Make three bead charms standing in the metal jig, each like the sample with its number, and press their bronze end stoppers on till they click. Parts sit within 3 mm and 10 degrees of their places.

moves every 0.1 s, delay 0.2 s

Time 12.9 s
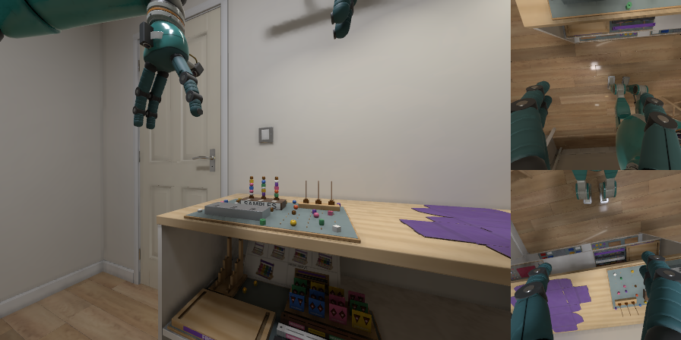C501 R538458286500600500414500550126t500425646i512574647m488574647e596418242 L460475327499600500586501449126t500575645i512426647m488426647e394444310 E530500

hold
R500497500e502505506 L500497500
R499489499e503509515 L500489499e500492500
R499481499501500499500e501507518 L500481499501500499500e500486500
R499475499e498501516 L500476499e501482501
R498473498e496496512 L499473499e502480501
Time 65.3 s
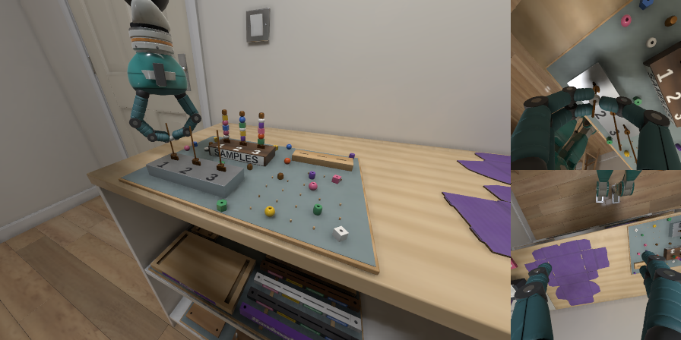C529 R577452258500600500417500555126t500425646i512574647m488574647e618423203 L460532332495600496587506548006t500513629i512490631m488490630e396453310 E534529

L500506500i500501500
L500501500
Lt500501500i500499500m500499500
Lt500503500i500498500m500497500
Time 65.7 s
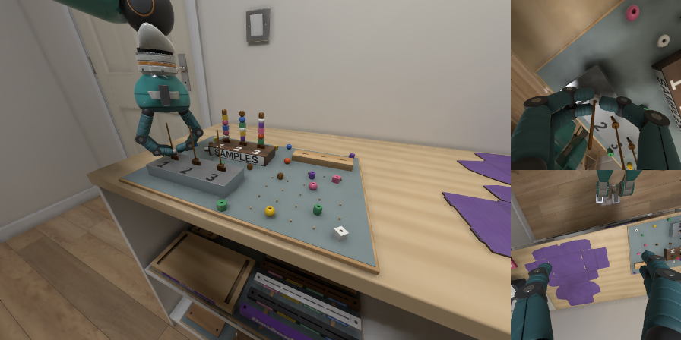C529 R577452258500600500417500555126t500425646i512574647m488574647e618423202 L460537332495600497588506548006t500513629i512490631m488490630e397455311 E534529

Lt500504500i500496500m500496500
Li500496500m500496500
Li500496500m500496500
hold
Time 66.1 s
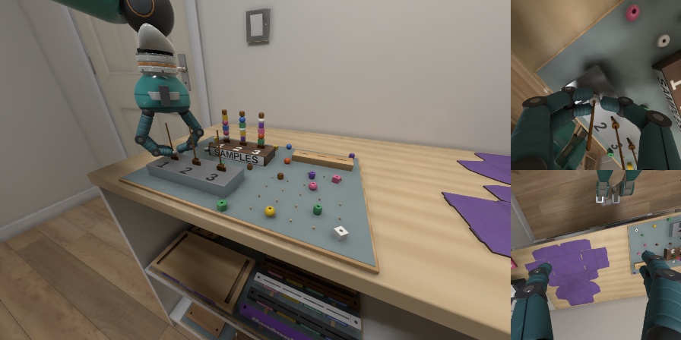C529 R577452258500600500417500555126t500425646i512574647m488574647e618423203 L460537332495600497588506548011t500516629i512488631m488488630e397455311 E534529

hold
hold
hold
hold
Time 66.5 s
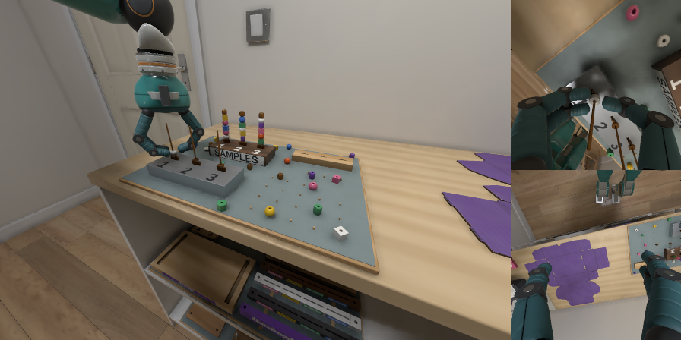C529 R577452258500600500417500555126t500425646i512574647m488574647e618423203 L460537332495600497588506548015t500517629i512485631m488485630e397455311 E534529

hold
L500488500
L500475500
L500464502500501500500
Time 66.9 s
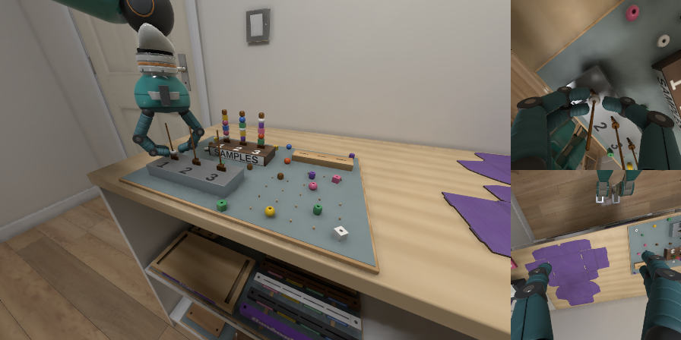C529 R577452258500600500417500555126t500425646i512574647m488574647e618423203 L460537332495600496587506548016t500517629i512484631m488484630e397454311 E534529

L499459507500502500500
L497464516500502500500
L495475526500502500500
L494488537500503499500
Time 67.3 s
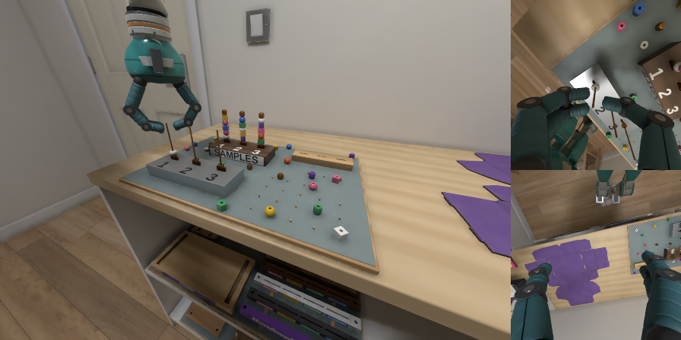C529 R577452258500600500417500555126t500425646i512574647m488574647e618423203 L460521335495600497588506547016t500517629i512484631m488484630e396448308 E534529

L493499543500503499500
L493511541500503500500
L494522534501503501500
L496534522501503501500
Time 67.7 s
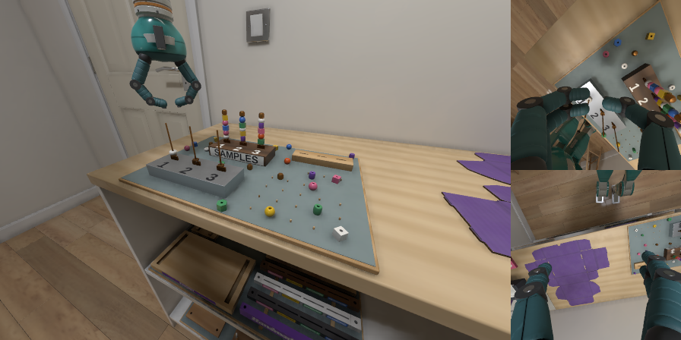C529 R577452258500600500417500555126t500425646i512574647m488574647e618423203 L457517351496600497590505543016t500517629i512484631m488484630e399453312 E534529

L498541512501502500500
L499538505
L499530501e503507503
L500516500e501503501
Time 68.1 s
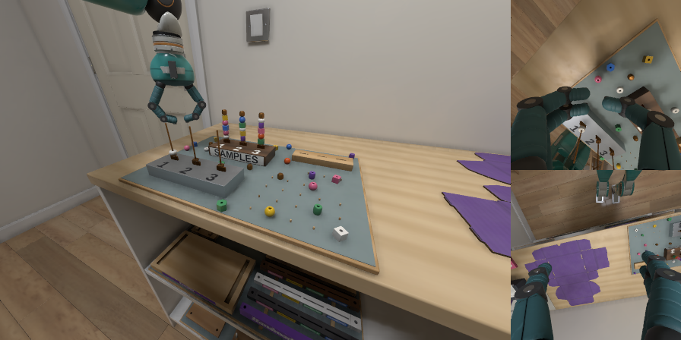C529 R577452258500600500417500555126t500425646i512574647m488574647e618423203 L456532360495600497592505539016t500517629i512484631m488484630e401461316 E534529

Le500501500
L500500499
hold
L500501500
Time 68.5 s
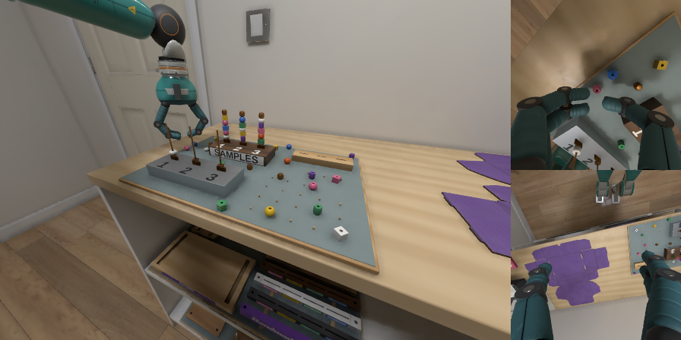C529 R577452258500600500417500555126t500425646i512574647m488574647e618423202 L455538360495600498592505540016t500517629i512484631m488484630e401462316 E534529

hold
L500504501
L501511502
L501517502
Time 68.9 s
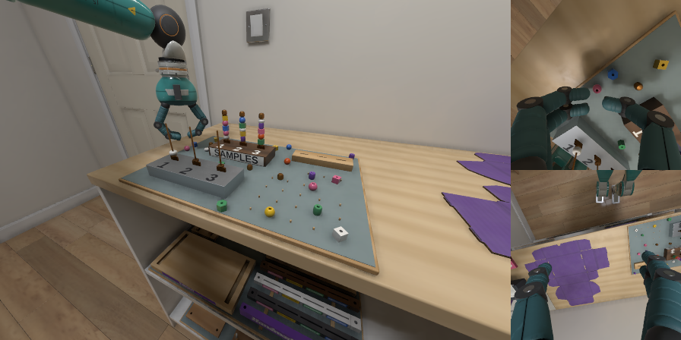C529 R577452258500600500417500555126t500425646i512574647m488574647e618423202 L456538360495600498592505540016t500517629i512484631m488484630e402462316 E534529

L501520501
L500517500
L500511500
L500506500
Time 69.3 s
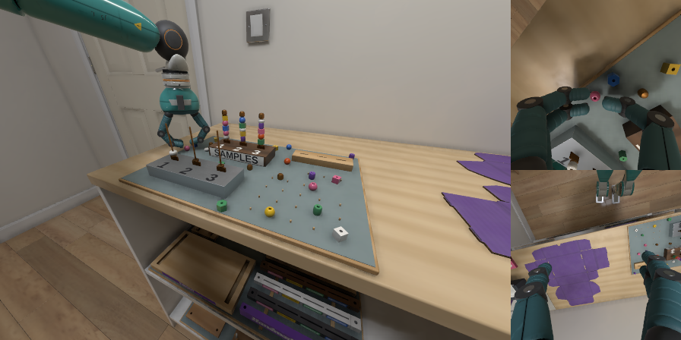C529 R577452258500600500417500555126t500425646i512574647m488574647e618423202 L456546360495600498592505539016t500517629i512484631m488484630e403467317 E534529

hold
Lt500500501
Lt500496501i500504500m500504500
Lt500495501i500505500m500505500
L499502499i500505500
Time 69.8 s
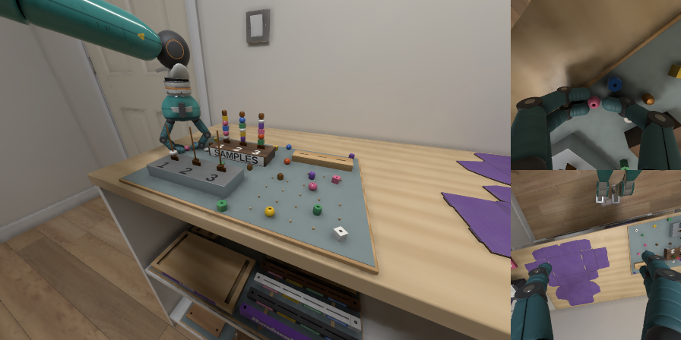C529 R577452258500600500417500555126t500425646i512574647m488574647e618423203 L456547361496600498592505539015t500516629i512484631m488484630e403467317 E534529

Lt500497501i500505500m500505500
Lt500502500i500505500m500505500
Lt500501500i500501500m500500499
Lt500500499i500500499
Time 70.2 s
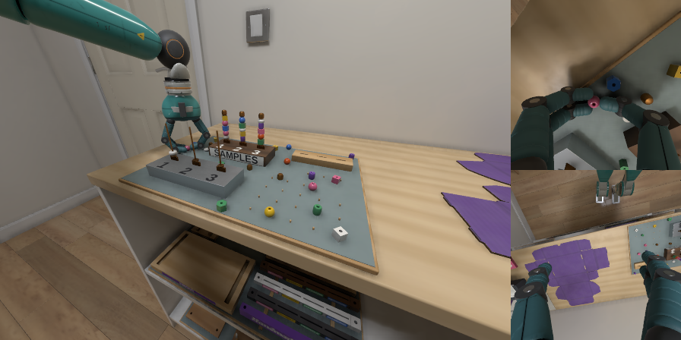C529 R577452258500600500417500555126t500425646i512574647m488574647e618423203 L456547361496600498592505539007t500513629i512489631m488489631e403467317 E534529

hold
Lt500498500m500501500
Li500501500
hold
